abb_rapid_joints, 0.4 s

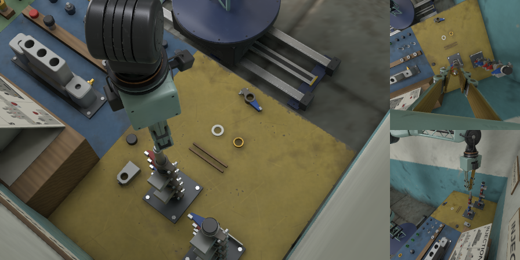R joints -31 58 45 0 77 -119, 922 540 373, 0 0 -100, 50 87 0, 27. Torso joints 230. Camera 1136 862 1223, -28 -29 -91, -62 78 -6
MoveAbsJ [-31.1,57.7,44.7,0.2,77.5,-119.1], vmax, fine, tool0;
g_MoveTo 26.6;
Set_torso [230.3];

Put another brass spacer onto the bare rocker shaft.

MoveAbsJ [-30.2,61.3,38.7,1.6,80.9,-120.2], vmax, fine, tool0;
g_MoveTo 17.5;
